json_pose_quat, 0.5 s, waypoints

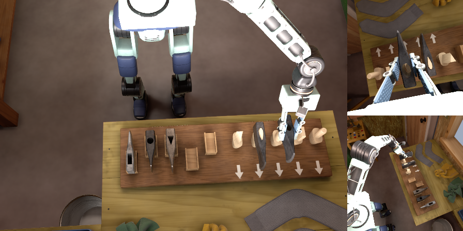R 532 434 188, 45 0 -89, 1 -100 1, 30. Base. Camera 844 41 1262, -35 2 -94, 6 100 0
{"arm": {"position": [0.532, 0.434, 0.188], "rotation": [0.003, 0.973, 0.003, 0.232], "gripper": 0.030}, "base": [0.000, 0.000, 0.000]}

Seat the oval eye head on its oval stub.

{"arm": {"position": [0.528, 0.433, 0.175], "rotation": [0.003, 0.971, 0.003, 0.241], "gripper": 0.000}}
